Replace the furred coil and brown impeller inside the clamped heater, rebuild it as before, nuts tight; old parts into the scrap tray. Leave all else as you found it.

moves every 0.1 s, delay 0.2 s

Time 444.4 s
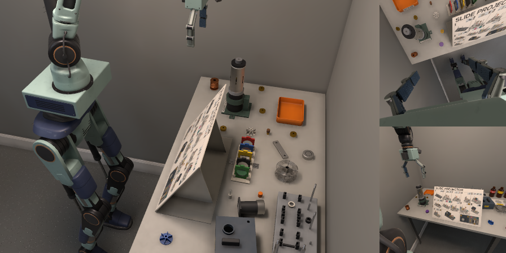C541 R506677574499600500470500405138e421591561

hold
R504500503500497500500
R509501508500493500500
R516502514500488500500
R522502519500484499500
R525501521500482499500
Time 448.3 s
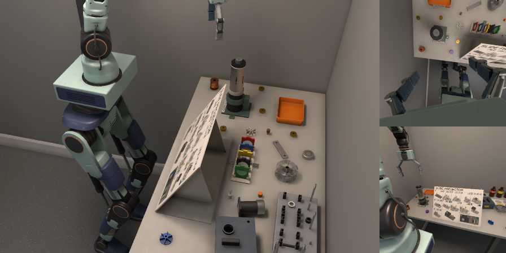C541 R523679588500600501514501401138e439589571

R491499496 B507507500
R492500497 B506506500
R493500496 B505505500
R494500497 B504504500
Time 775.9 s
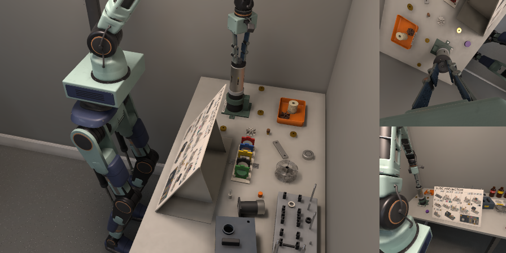C541 R548710592500600500408500460027e474601567

R499501500500559500500
R499501499500560500500
R499501500500549500500
R500500500500531501500
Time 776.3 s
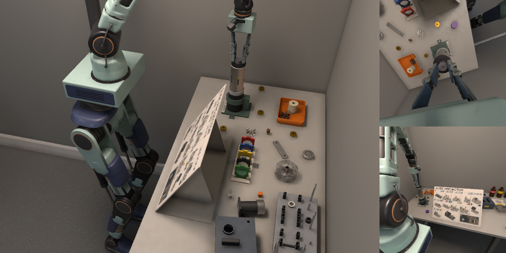C541 R548710592500600500410500544027e473600572

R500500500500516501500
hold
hold
R500500500500501499513
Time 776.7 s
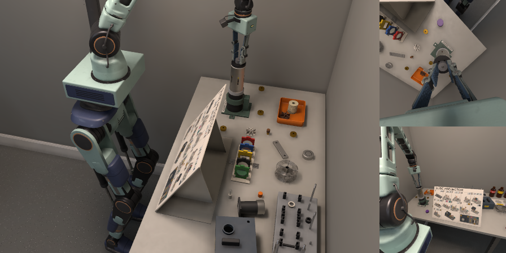C541 R548710592500600500434500575027e473600575

hold
hold
hold
hold
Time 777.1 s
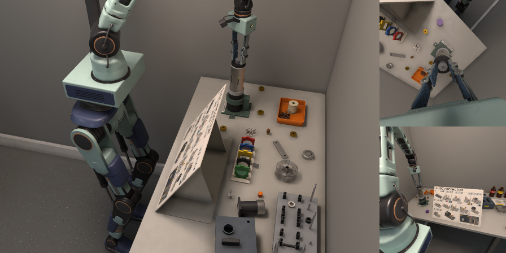C541 R548710592500600500435500576039e472600575

hold
R500493500500500500540
R500485500500500500540
R499473500500500500540
R497463499500500501540
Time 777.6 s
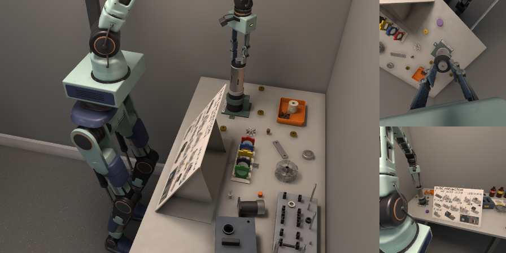C541 R548708592500600500435500576045e472600575

R491456498500500501540
R484456497500500500540
R479460496500500500540
R476466496500500500533
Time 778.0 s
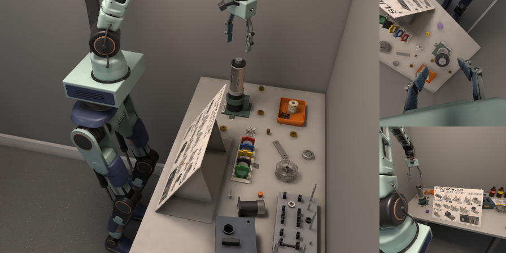C541 R545692591500600500435500576098e465596575

R481477496
R488486498
R496494499
R499499500
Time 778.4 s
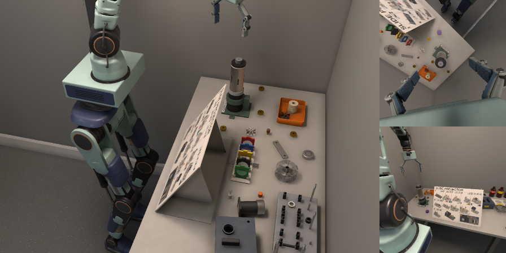C541 R536679590501600500435501576138e453591573

hold
hold
hold
hold
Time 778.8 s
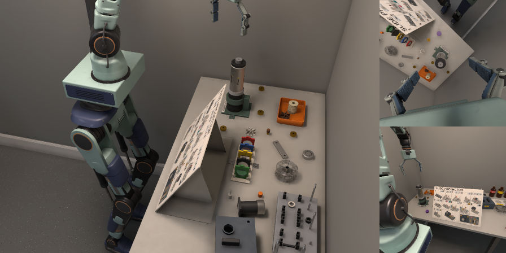C541 R536678590500600500435500576138e451590573

hold
hold
hold
hold
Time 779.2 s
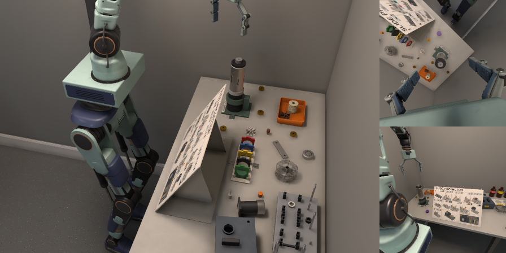C541 R536678590500600500435500576138e451590573

hold
hold
hold
hold
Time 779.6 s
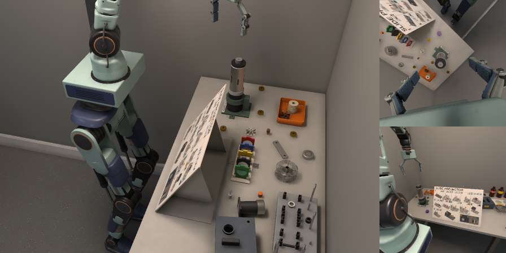C541 R536678590500600500435500576138e451590573

done
